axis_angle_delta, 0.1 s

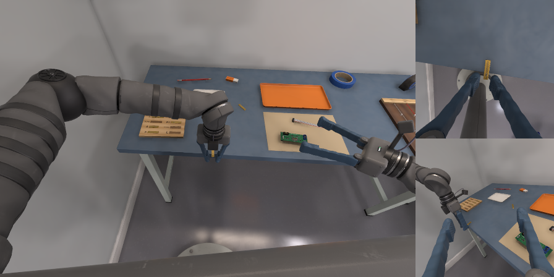R 393 -332 187, 69 70 -18, 69 -71 -14, 124. L 445 -53 10, 0 0 -100, -15 -99 0, 20. Camera 93 -6 617, 58 -5 -81, -8 -100 0

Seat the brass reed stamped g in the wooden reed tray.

right position: 0.0 0.0 0.0
left position: 0.1 0.0 -0.1; rotation: 0.01 -0.11 -0.99 0.5; gripper: 0.8
